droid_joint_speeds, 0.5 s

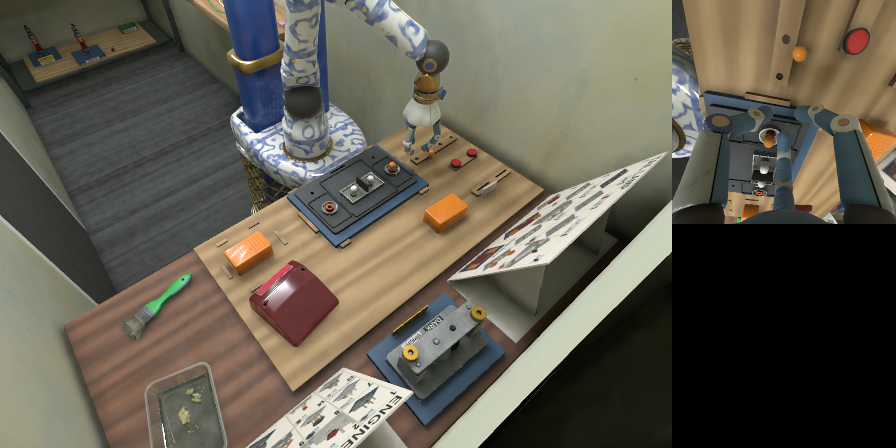R joints 30 4 60 121 -5 57 52, 359 157 862, 0 -1 -100, 95 -32 0, 30, tips 0 -23 146, 20 11 146, -20 12 146. Torso joints 366. Base. Camera 878 -520 1574, -49 37 -79, 63 78 -2

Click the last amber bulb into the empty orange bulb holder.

[-0.51, 0.46, -0.04, -0.15, -0.48, -0.03, 0.60, 0.79, 0.000, 0.000, 0.000, 0.000, 0.000, 0.000, 0.000, 0.000, 0.000, 0.001, 0.000, 0.000, 0.000]
